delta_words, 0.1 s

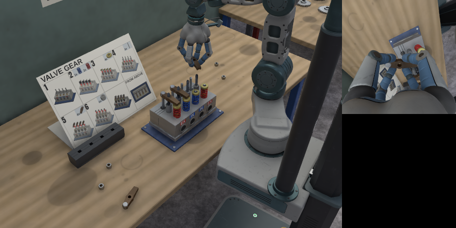R 83 771 1178, 0 100 0, -40 0 -92, 30, tips 0 -24 157, 24 0 157, 0 25 157, -24 0 158. Base. Camera 996, -1 67 75, 100 1 0

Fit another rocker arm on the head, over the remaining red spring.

R right 7 up 10 near 30 ccw 14 close 15t500505498i492500497m500493497r510500496 B500500500
